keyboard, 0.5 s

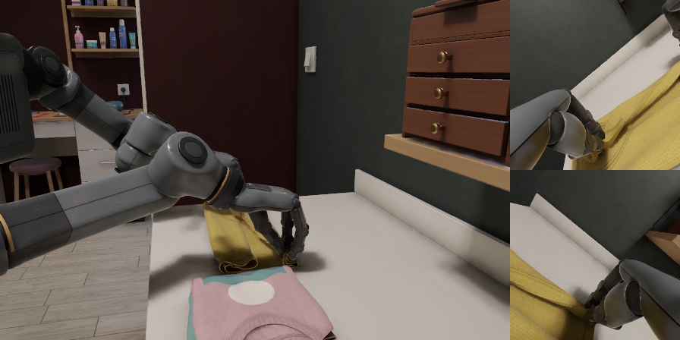R 48 277 613, 31 95 7, 92 -32 21, 0, tips 15 39 124, 24 49 125, 6 52 126, -13 47 121. L -51 269 827, 31 95 8, -92 32 -21, 0, tips 15 -39 124, 24 -50 125, 6 -51 126, -13 -47 121. Base. Camera 310, 0 24 97, 100 1 0

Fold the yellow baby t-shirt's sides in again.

R> a2 f1 s1 l1 L> a2 f4 l1
